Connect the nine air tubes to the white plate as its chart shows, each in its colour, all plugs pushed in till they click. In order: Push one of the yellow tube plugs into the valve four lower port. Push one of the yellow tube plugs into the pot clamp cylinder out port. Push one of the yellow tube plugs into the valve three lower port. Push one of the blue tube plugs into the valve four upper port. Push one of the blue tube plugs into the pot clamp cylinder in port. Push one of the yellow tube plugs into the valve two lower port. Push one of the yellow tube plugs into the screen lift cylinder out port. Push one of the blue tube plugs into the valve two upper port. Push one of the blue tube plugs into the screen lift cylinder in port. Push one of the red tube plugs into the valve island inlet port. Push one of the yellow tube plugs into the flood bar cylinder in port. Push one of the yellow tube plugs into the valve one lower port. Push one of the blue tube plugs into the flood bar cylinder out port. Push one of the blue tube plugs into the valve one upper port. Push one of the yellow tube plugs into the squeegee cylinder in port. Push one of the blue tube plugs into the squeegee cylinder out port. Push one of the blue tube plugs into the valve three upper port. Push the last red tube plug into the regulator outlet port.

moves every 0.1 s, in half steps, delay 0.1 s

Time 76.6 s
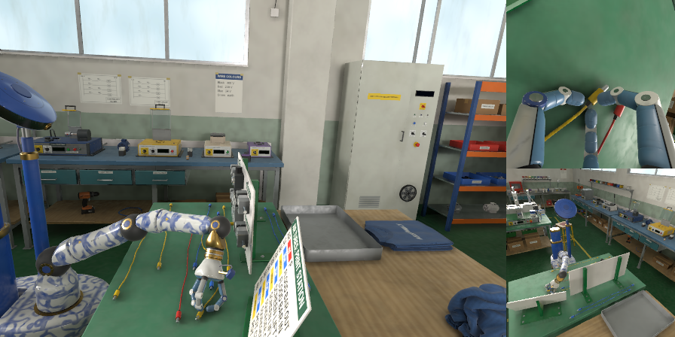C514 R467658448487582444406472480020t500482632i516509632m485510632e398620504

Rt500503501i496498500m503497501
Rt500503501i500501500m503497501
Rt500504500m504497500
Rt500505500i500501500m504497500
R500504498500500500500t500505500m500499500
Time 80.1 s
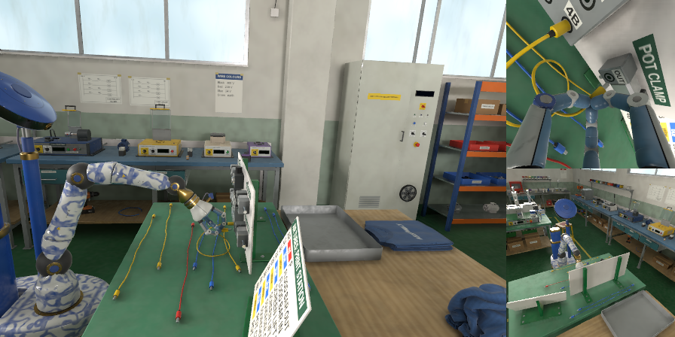C514 R471632531570572502539465415002t500491633i508504630m493506634e348578516

hold
hold
hold
R506496499499496510500
R512492501496492521500
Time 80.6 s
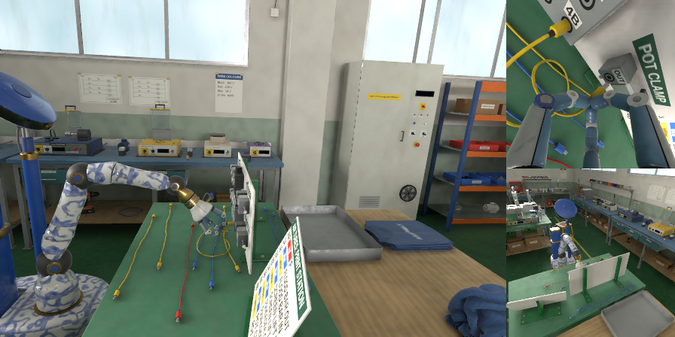C514 R471632531569572502539465415003t500491633i508504630m493506634e348578516

R514494502497492523500
R514498502498494516500
R514502500501496508500
R514506496
R512504499
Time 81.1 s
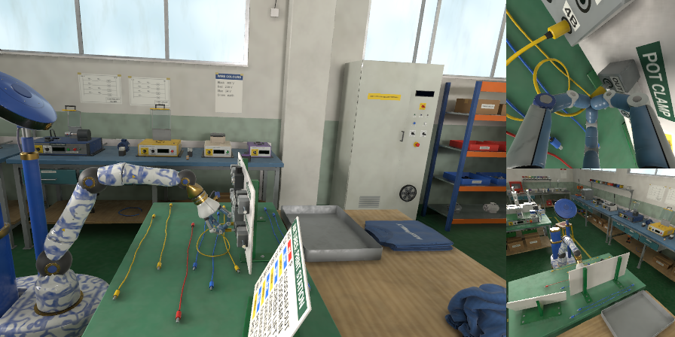C514 R475632531558581505549470418003t500491633i508504630m493506634e357582517

R512500501500500500500
hold
hold
Rt500504497m505496496
Ri499500500m505495496
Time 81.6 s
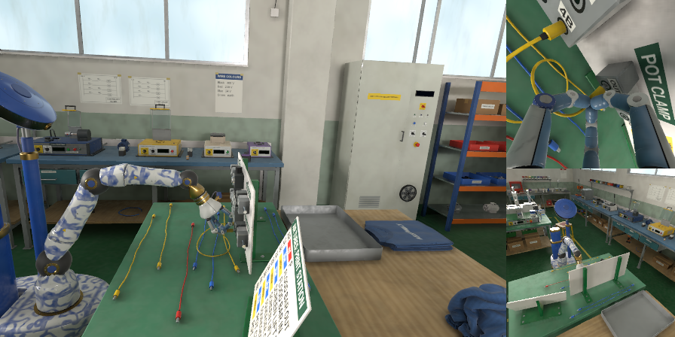C514 R476632531558581505549470418003t500491633i508504630m492506634e359583517

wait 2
R512500503
R519500504
R523502505
R523500503
R523502503
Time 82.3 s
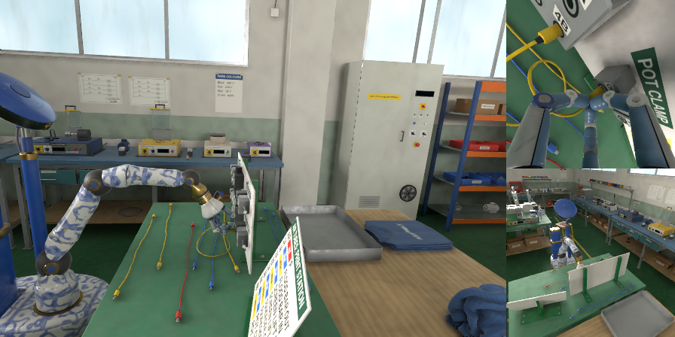C514 R479631532558582505549470418003t500490633i507504630m491505634e362584518

hold
R514504502
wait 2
R506502501t500505498i502501501m506498497
R498500500t500499499i506503502m500501498
R494500501t500492500i510505503m494505499
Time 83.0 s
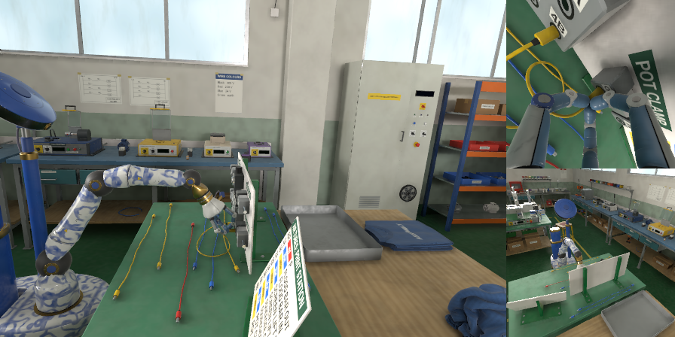C514 R479631532558581505549470418004t500490633i507504630m490505634e363585518

R492500501t500489501i510506503m491505499
R492500501t500491500i510506502m492505500
R496500498i508505502
R498500498i506504501m498501500
Ri503502501
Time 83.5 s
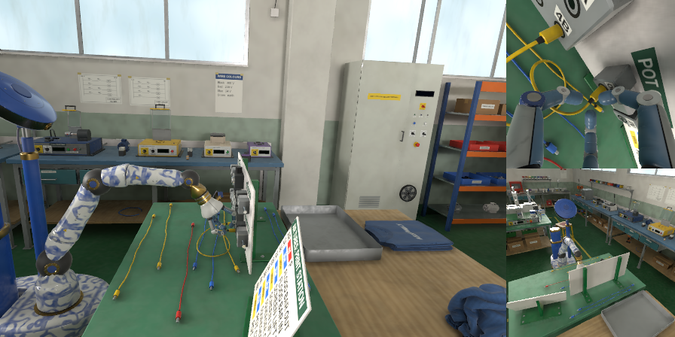C514 R478632532558581505549470418027t500479633i519511633m482510633e361583518

Ri499499500
hold
R496498500
R480488498500504502500i498499500
R457476495501512506500
R433464492503524510500
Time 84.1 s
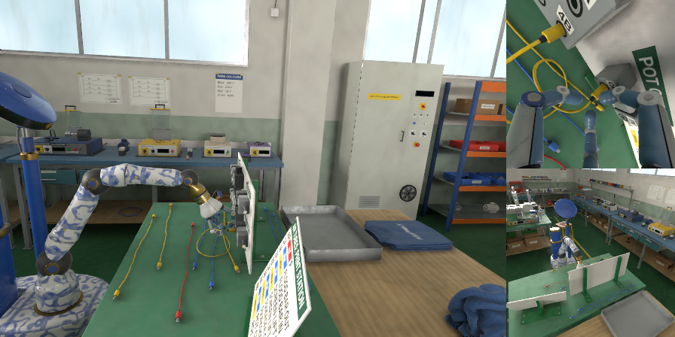C514 R476631532558582504548471417027t500479633i519511633m482510633e359582518

R418460491505534511500
R422464491505532511500
R443474493503526510500
R469486496501516506500
hold
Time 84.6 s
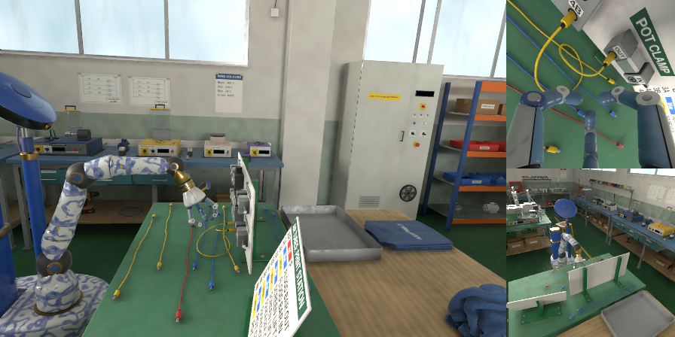C514 R458622529551586495529477407026t500479633i518510633m482510633e347577516

hold
R500500500
hold
B500506500
B500515500
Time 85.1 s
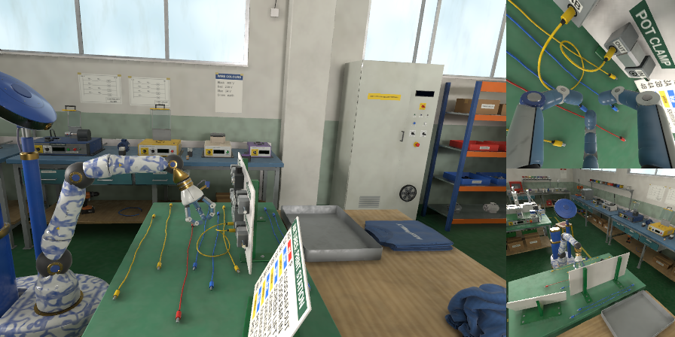C514 R456622529550587493526477406026t500479633i518510633m482510633e346577516

B500526500
B500535500
B500542499
B500546499
B500549499
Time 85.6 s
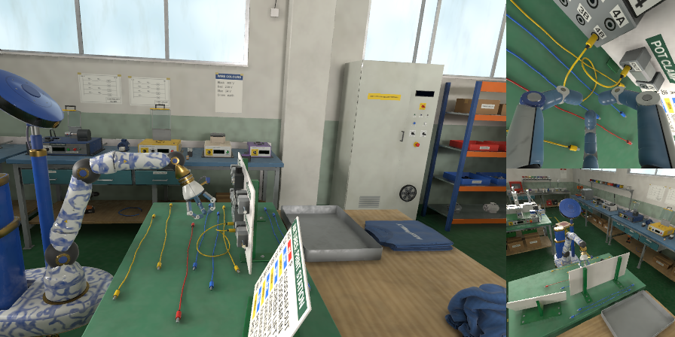C514 R454622546550587493526477406026t500479633i518510633m482510633e344577531

B500548500
B500545500
B500540499
B500531499
B500522500
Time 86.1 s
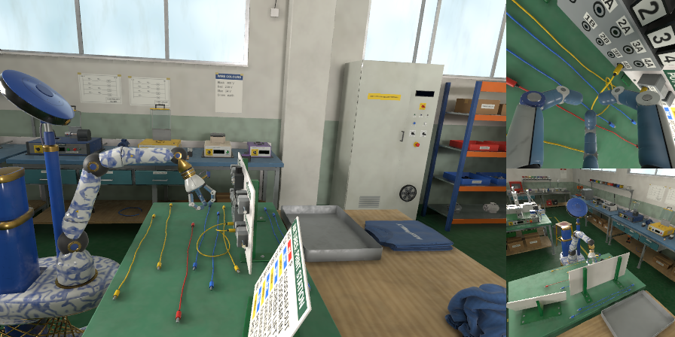C514 R452622569550587493526477406026t500479633i518510633m482510633e341577555

B500511500
hold
hold
hold
R488508479500514504500
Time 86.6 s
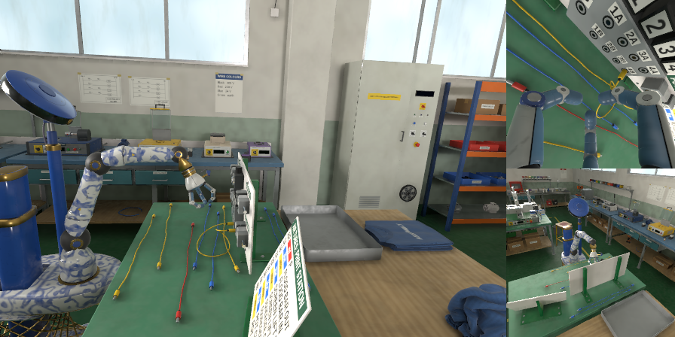C514 R451622573550587493526477406026t500479633i518510633m482510633e341577560

R472518453503528506500
R458526430503542508500
R448534413501552510500
R445538406499560510500
R443538404497562508500
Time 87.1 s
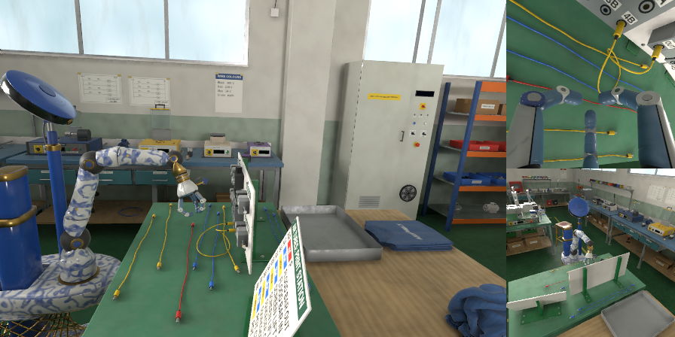C514 R441628556539590479495480402026t500479633i518510633m482510633e336576557

R443538404495562505500
R440540402490562501500
R441540404488562499500
R445540406488558497500
R449542407485556494500
